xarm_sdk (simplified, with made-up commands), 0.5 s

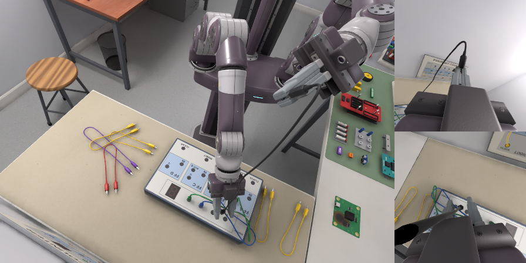R 654 -13 145, 56 18 -81, 32 -95 0, 33. L 589 -24 578, 76 -63 -18, -52 -74 42, 3. Base. Camera 844 -139 806, -56 -1 -83, -20 97 12
right.set_servo_cartesian([653.8, -13.3, 145.3, 179.7, -35.9, 19.0])
right.set_gripper_position(296)
left.set_servo_cartesian([589.0, -23.9, 577.7, 113.4, -62.6, 29.2])
left.set_gripper_position(24)
base.move(0.0, 0.0, 0.0)

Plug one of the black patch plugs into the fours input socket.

right.set_servo_cartesian([649.6, -17.8, 142.2, 180.2, -36.6, 18.2])
right.set_gripper_position(0)
left.set_servo_cartesian([591.5, -23.9, 569.8, 113.4, -62.5, 29.2])
left.set_gripper_position(3)
